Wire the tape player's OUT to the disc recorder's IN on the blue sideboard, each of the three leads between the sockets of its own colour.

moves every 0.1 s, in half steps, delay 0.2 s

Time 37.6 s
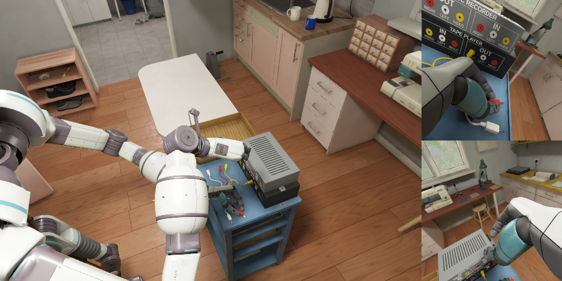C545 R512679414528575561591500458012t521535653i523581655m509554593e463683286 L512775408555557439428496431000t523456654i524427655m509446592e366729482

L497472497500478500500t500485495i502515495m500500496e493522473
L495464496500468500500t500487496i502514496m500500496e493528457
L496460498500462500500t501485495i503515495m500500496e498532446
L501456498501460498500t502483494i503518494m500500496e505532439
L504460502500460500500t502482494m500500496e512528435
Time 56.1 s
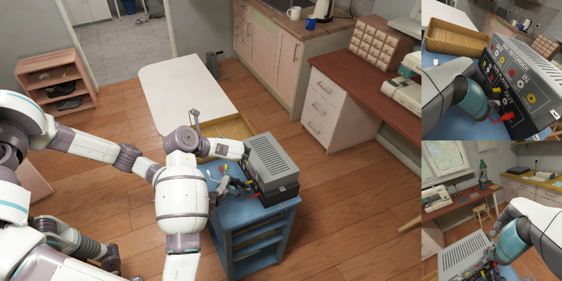C545 R512679414528575560591500458012t521535653i523581655m509554593e464683286 L521762427580557515522496402000t522457653i524430655m509444579e388730456

L504508495500478500500t503485496i503515495e525492454
L503500497500488500500t502487496i502513496e516492474
L500502500t502489497i502511496
Lt502493498i501508497
hold
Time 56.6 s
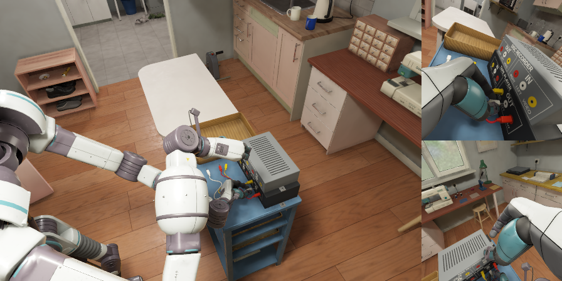C545 R512679414528574561591500458012t521535653i523581655m509554593e464683286 L523764428576557532541496409000t523457653i524430655m509444579e396728442

hold
Lt501492498
L504504502t500491497i501509497
L506504505i501510497
L507502503t501490497
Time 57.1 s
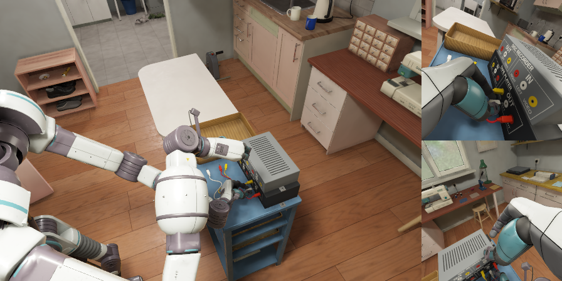C545 R512679414528574561591500458012t521535653i523581655m509554593e463683286 L523764428576557532541496409001t524458653i524429655m509444579e396728441

L507500503
L507500503
L509500504
hold
hold
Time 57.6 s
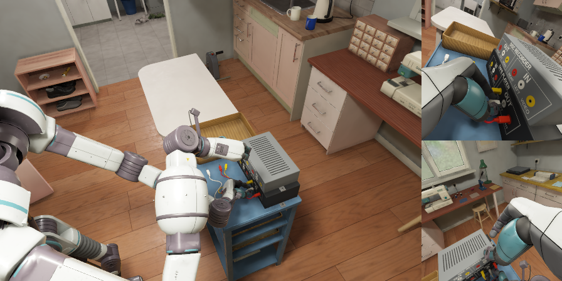C545 R512679414528574561591500458012t521535653i523581655m509554593e463683286 L525765429576557532541496409000t523458653i524429655m509445579e397727441

Li502511496
Lt501491498i501510497
hold
L505502502501500498500
L509502504t502490497i502511496
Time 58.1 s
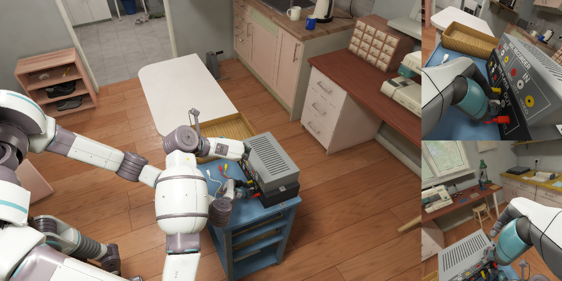C545 R512679414528574561591500458012t521535653i523581655m509554593e463683286 L525765429576557532541496409000t523458653i524429655m509445579e398727440

L512502503502500496500t502488497i502513496
L512502503502498496500t502486496i502514495
L512502503t503485495i503516494
Lt503484495i503518494
Lt503483494i503518493
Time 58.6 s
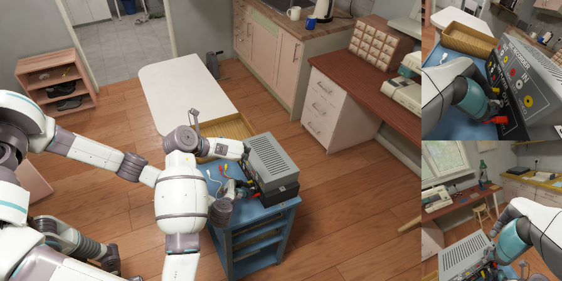C545 R512679414528574561591500458012t521535653i523581655m509554593e463683286 L526765429576555533542496409000t523457653i524429655m509445579e398727439

hold
Lt502488496i502514495
L503502499t501496499i501505499
L501502498t500500501i500499500
L500502500t500501500
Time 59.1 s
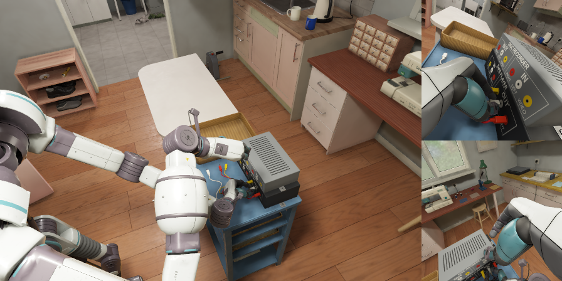C545 R512679414528574561591500458012t521535653i523581655m509554593e463683286 L527765429576555533542496409000t523457653i524430655m509445579e399726439

L500500500i500499500
Lt500501500
L500500500501502498500t500503500i499497500
L493506497506506487500t500504500i499496500
L485512495511512476500t500502500
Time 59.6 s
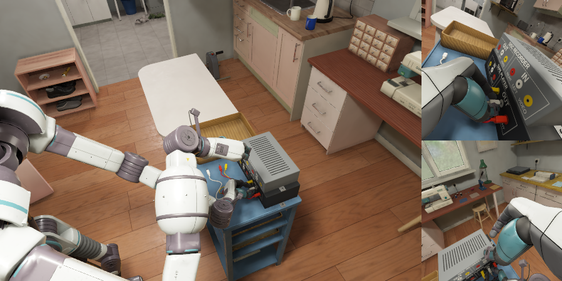C545 R512679414528574561591500458012t521535653i523581655m509554593e463683286 L526765429577555533542496409003t523459653i524427656m509445579e398727439

L480516495511516470500i500497500m500500502e448536518
L486510498510516472500t499499500e433550492
L490508498506510481500m500501509e447542481
Lm500501506
Li499499499
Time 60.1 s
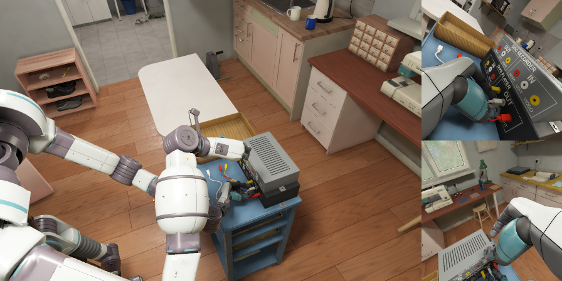C545 R512679414528575561591500458012t521535653i523581655m509554593e463683286 L524767428590536527530496405006t522461653i524423655m509445582e386736440

Lm500501505
L499504502500500500500
L498502499
Li499496501m499499503
Lt500497500i500500501
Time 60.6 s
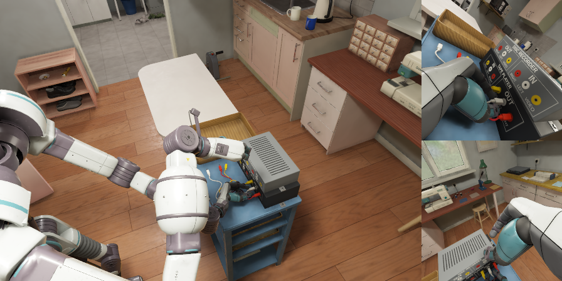C545 R512679414528574561591500458012t521535653i523581655m509554593e464683286 L524767428590534527530496405005t522461653i524424654m509447590e386736440

Lt499495500i500502501
L497502501i500504500
Lt499496500i500505500
Lt500496500i501505500
Lt500496500i501505500
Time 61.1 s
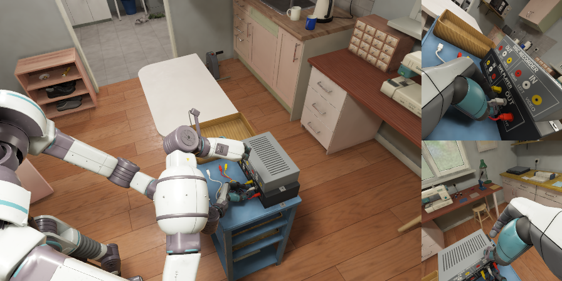C545 R512679414528575561591500458012t521535653i523581655m509554593e464683286 L523767428590534527530496405000t521457653i524426655m508446593e386736440

Lt500498499i500503499
Lt501492497i501509497m500500498
L502498501t501490497i502511497m501501496
Lt501489497i502511497
L504496500t501489497i502512496m500500496
L506498501t501488497i502513496m500500496
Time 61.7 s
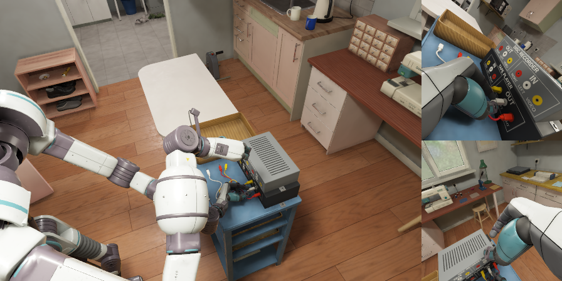C545 R512679414528574561591500458012t521535653i523581655m509554593e464683286 L523767428590534527530496405000t521454653i524429655m509446590e385737440

L508498501t501488496i502514495m500500496
Lt502487496m500500496
Lt502486496i503516495m500500496
hold
Lm500499497
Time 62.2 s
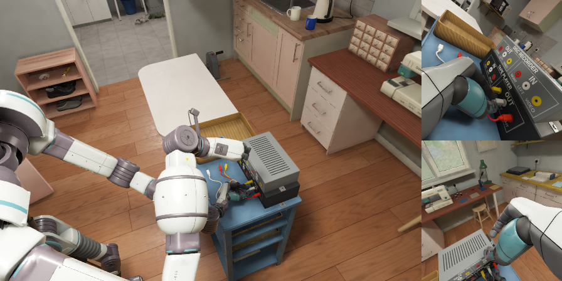C545 R512679414528574561591500458012t521535653i523581655m509554593e464683286 L523766428590534527530496405000t521453653i524429655m509446585e386736440

hold
L509498500498500504500
L511498500498498505500t502486495i502517494m500499498
L513496501
L514498502501500503500
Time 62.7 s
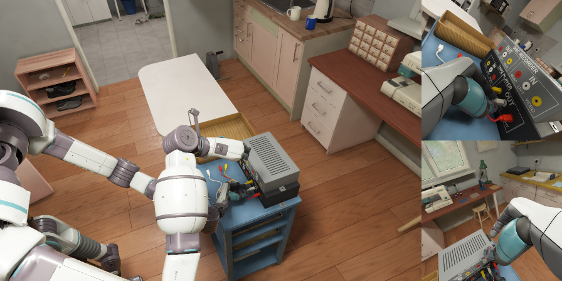C545 R512679414528574561591500458012t521535653i523581655m509554593e464683286 L523766428590535527531496405000t521453653i525429656m509445580e386736440

L516498503
L518498504499500502500
L520498505
L522498505499502502500
L522500505499502502500
